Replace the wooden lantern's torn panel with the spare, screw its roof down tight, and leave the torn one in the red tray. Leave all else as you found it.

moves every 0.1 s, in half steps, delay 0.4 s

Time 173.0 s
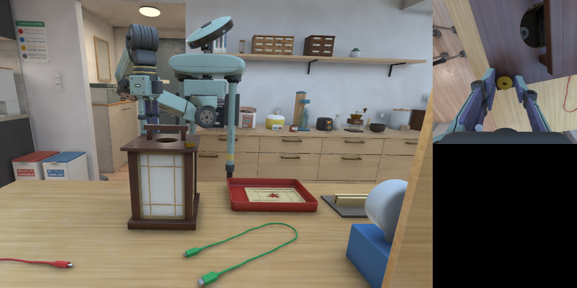C513 R451527414500600500499500400033e412497489

R500502500500386500500e500500500
R501500502500394500500e498508497
R501500502500418500486
R500500500500478500500
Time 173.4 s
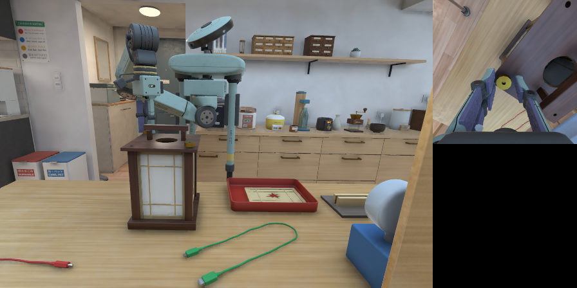C513 R451527414500600501570500428033e413497489

R499500498500542500500e502486508
R500500500500586500500
R503500501500610500500e508464518
R502500499500620500500
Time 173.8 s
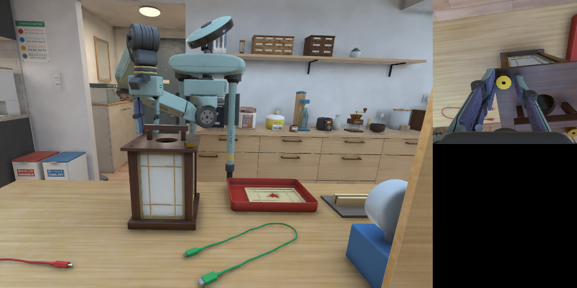C513 R451527414500600501600500496033e412499488

R502498499500618500493e512458521
R502498499500618500504e509476511
R502500499500618500500
R502500499500618500500e501496502
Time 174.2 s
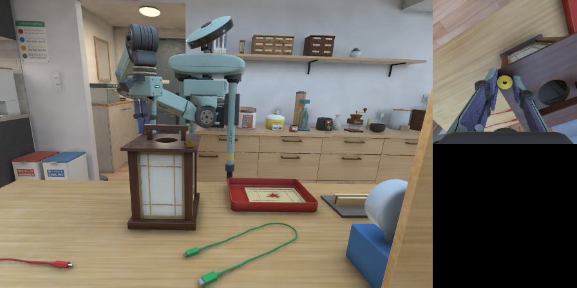C513 R451527414500600501577500436024e413493491

R501500497500620500500
R501500497500622500500e499502498
R501500497500620500500e499504498
R502500499500618500500e498502501
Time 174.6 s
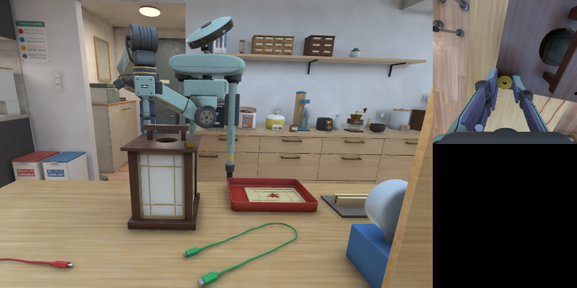C513 R451527414500600501500501400024e415489493

R502500499498620501500e498504501
R501500497498618501500
R501500497500620500500e499502498
R501500497499618498500
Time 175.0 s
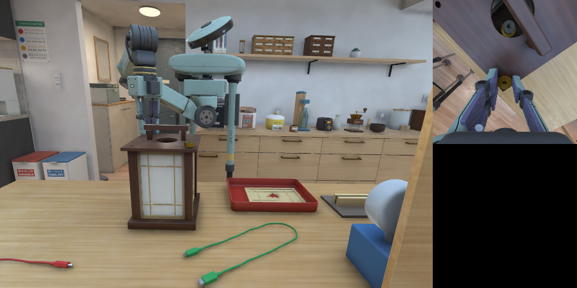C513 R451527414500600500421501439024e415489494

R502498499499620498500e499504498
R502498499498618501500e498506497
R502498499500618500500e500500500
R502500499500620500500e499502498
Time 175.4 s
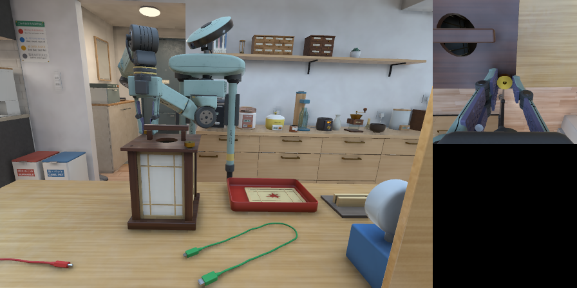C513 R451527414500600500403500523024e415488494

R502500499500614500500
R502498499500596500500e502500499
R502498499498576501500e497510495
R501500497498544501500
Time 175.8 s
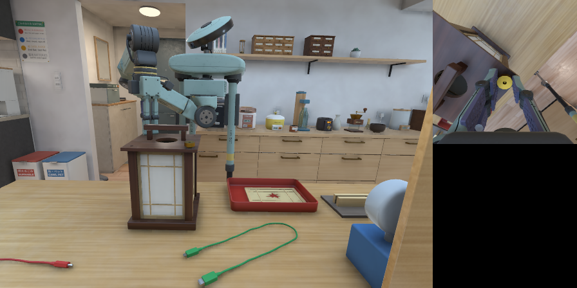C513 R451527414500600500457500590024e414489493

hold
R501500497499504498500
hold
hold
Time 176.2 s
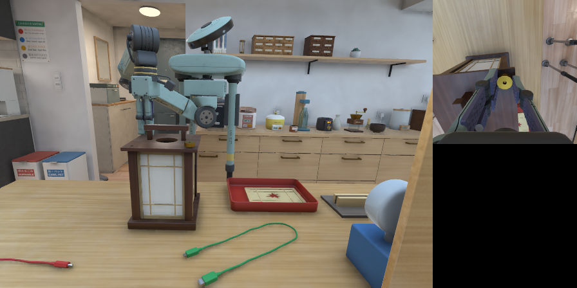C513 R451527414499600500520500598024e414490493

R501500497500500500490
R501500497500504500500
R501500497500508500500
R499500498498512501500
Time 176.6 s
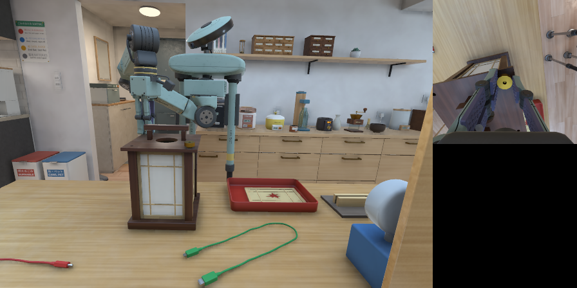C513 R451527414500600500524500597024e414490493

R499500498498514501500
R501500497500518500500
R501498497500520500500
R501500497499518498500
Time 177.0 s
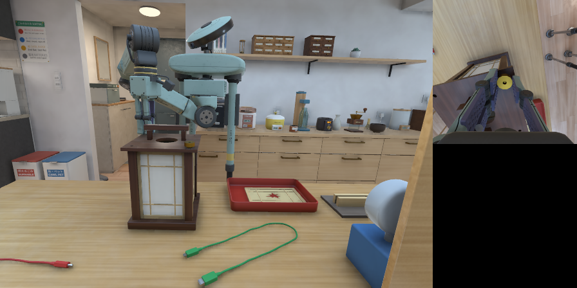C513 R451527414499600500528500596024e414489493

R500500500497518499500
R500500500498518501500
R501498497500514500500
R501498497500512500500
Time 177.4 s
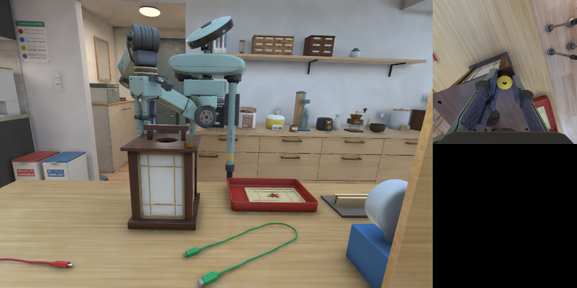C513 R451527414499600501540500592024e415488493

R501500497500510500500
R500500500500498500500
hold
hold
